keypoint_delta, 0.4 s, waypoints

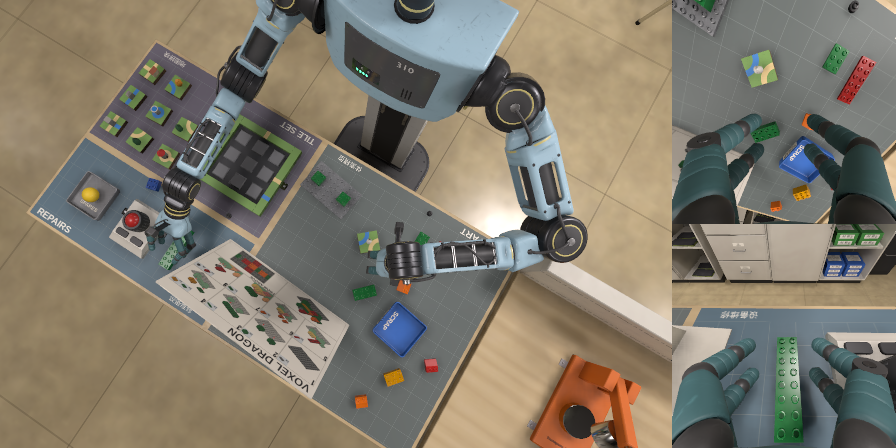R -468 1054 90, -39 64 -66, -86 0 51, 57, tips 19 -37 131, 19 37 131, -19 37 131, -19 -37 131. L 125 964 43, 0 100 0, 99 0 -12, 46, tips 19 31 131, 19 -31 131, -19 -31 131, -19 31 131. Base. Camera 1115, -1 99 15, 100 1 0

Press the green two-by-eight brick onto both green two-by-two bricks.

R498511503483501509515501491t500512500i500488500m500488500r500512500 L500500500i500500500m500500499r500500500 B500500500
